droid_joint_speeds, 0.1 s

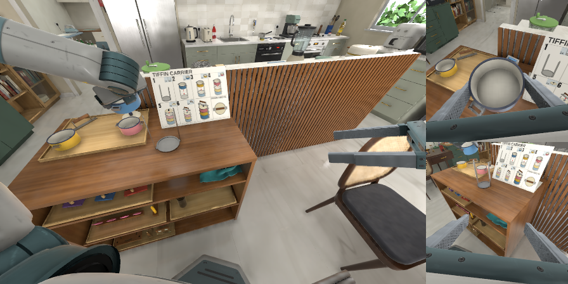R joints 38 50 8 132 -73 92 5, 465 -239 253, 31 78 -54, 88 -46 -16, 128. L joints -32 128 37 135 -117 96 132, 547 466 263, 52 66 -55, 83 -54 13, 109. Torso joints 646. Base. Camera 134 18 516, 70 16 -69, 23 -97 0

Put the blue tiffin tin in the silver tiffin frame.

[0.00, 0.00, 0.00, 0.00, 0.00, 0.00, 0.00, 0.00, 0.12, -0.18, -0.01, 0.10, -0.15, -0.40, -0.63, 0.23, 0.000, 0.000, 0.000, 0.00]
